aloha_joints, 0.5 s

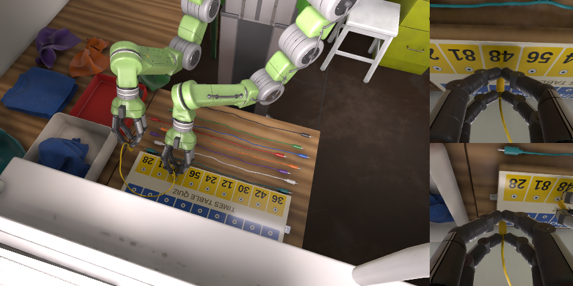R joints 14 -21 51 102 139 134 26, 496 -265 161, 47 4 -88, -9 100 0, 0, tips 18 -5 147, 18 7 147, -18 11 147, -18 -7 147. L joints -46 16 6 96 120 114 91, 515 -114 84, 54 -1 -84, 1 100 -1, 0, tips 18 6 146, 18 -7 146, -18 -11 147, -18 8 146. Torso joints 662. Base. Camera 845 95 942, -47 -12 -88, -29 96 2
[-0.798, 0.281, 0.101, 1.683, 2.095, 1.997, 1.587, 0.00, 0.018, 0.006, 0.146, 0.018, -0.007, 0.146, -0.018, -0.011, 0.147, -0.018, 0.008, 0.146, 0.250, -0.360, 0.890, 1.784, 2.433, 2.336, 0.448, 0.00, 0.018, -0.005, 0.147, 0.018, 0.007, 0.147, -0.018, 0.011, 0.147, -0.018, -0.007, 0.147, 0.662, 0.000, 0.000, 0.000]

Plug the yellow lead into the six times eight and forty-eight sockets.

[-0.798, 0.279, 0.091, 1.675, 2.111, 1.967, 1.610, 0.00, 0.018, 0.003, 0.145, 0.018, -0.003, 0.144, -0.018, -0.005, 0.145, -0.018, 0.003, 0.144, 0.250, -0.358, 0.890, 1.783, 2.433, 2.336, 0.448, 0.00, 0.018, -0.001, 0.146, 0.018, 0.000, 0.144, -0.018, 0.004, 0.145, -0.018, -0.001, 0.144, 0.662, 0.000, 0.000, 0.000]
